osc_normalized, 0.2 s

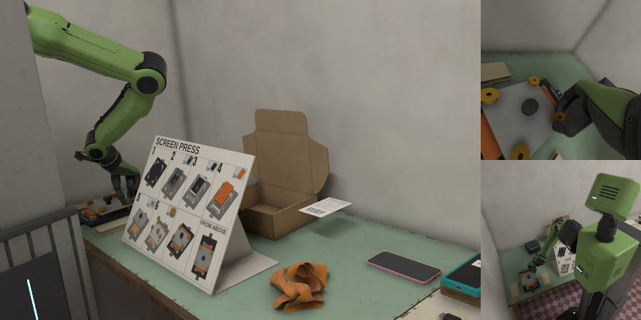R 173 -474 49, -3 4 -100, 26 -96 -5, 18, tips 16 30 124, 24 66 126, 5 61 125, -10 41 61. Base. Camera -1096 344 528, 66 -70 -26, -74 -66 -10

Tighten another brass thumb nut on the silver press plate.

[0.000, -0.002, -0.002, -0.033, -0.023, -0.175, 0.96, 0.000, 0.000, 0.000, 0.000, 0.000, 0.000, 0.000, 0.000, 0.000, 0.000, 0.007, -0.015, 0.000, 0.000, 0.000]
